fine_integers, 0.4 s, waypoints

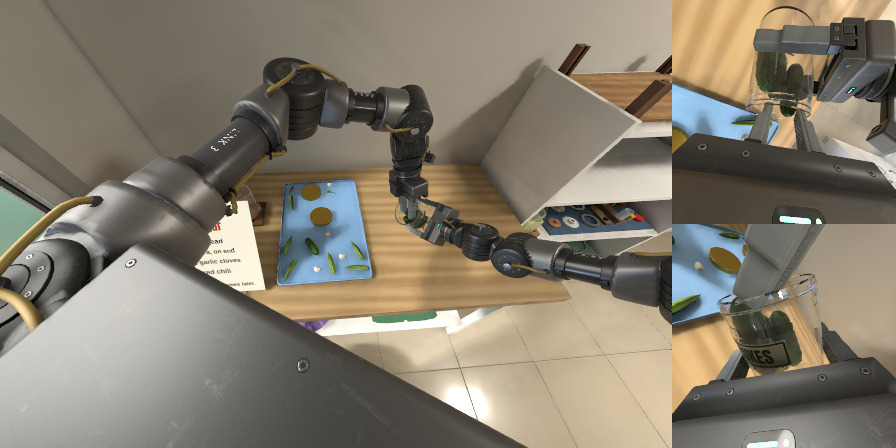R 635 1 161, 48 77 -42, 71 -5 71, 83. L 589 26 212, -9 -28 -96, -65 -71 27, 31. Base. Head 26 53. Camera 117 33 719, 54 26 -80, 43 -90 0
63468,123,16080,-15069,-21166,-16534,8309,58852,2632,21208,26635,-10057,183,3071,0,0,0,4492,9335

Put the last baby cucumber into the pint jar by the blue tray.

63586,171,16124,-15072,-21259,-16510,7000,58252,4419,23466,26445,-10394,211,3071,1,0,-3,4482,9327
